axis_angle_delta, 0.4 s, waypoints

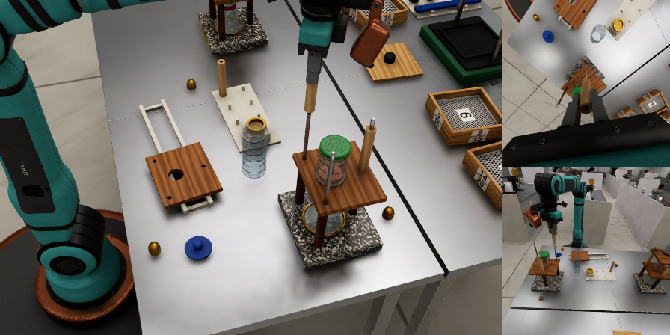R 506 -288 393, 0 0 -100, 77 64 0, 19. Base. Camera -37 -847 1008, 39 54 -75, 81 -59 0

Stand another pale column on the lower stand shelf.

position: 0.0 0.0 -6.6; rotation: -0.29 0.18 -0.94 0.1; gripper: 0.9
